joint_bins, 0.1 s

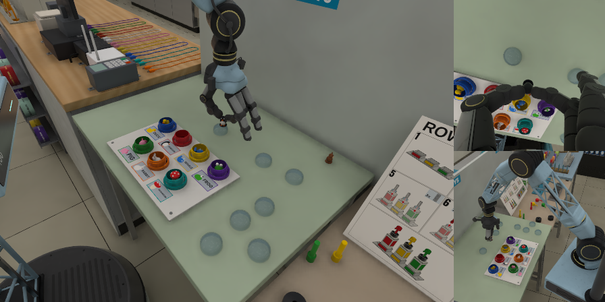R joints -21 38 -22 110 22 36 46, 682 37 98, 1 -1 -100, 49 -87 1, 9, tips 0 -20 158, 30 99 175, 0 13 160, -30 100 174. Torso joints 531. Base. Camera 381 -567 548, 35 67 -65, 90 -44 2

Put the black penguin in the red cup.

127 122 133 140 127 119 111 0 128 128 128 128 128 128 128 128 128 128 127 128 129 128 128 128
